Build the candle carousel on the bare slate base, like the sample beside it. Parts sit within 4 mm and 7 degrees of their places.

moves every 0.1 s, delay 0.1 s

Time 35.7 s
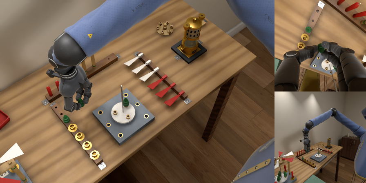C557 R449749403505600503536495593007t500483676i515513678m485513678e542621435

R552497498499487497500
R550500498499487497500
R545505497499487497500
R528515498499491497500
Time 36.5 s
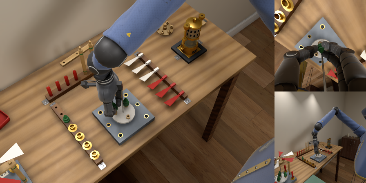C557 R475756403509600503510496599007t500483676i515513678m485513678e556615446

R501498498
hold
hold
R499499499
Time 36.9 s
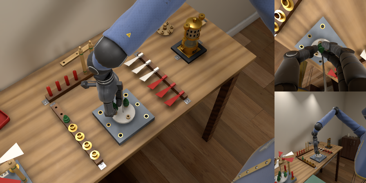C557 R476756403509600503510496599007t500483676i515513678m485513678e556615445

R499499498
hold
hold
hold
R500501498
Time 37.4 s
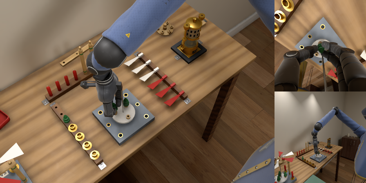C557 R475756403509600503510496599007t500483676i515513678m485513678e556615445

R499503498
R499504498
R500503498
R501504498
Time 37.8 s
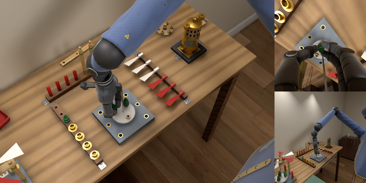C557 R475757403509600503510496599007t500483676i515513678m485513678e555616445

R501505499
R500506499
R500506499
R500504499
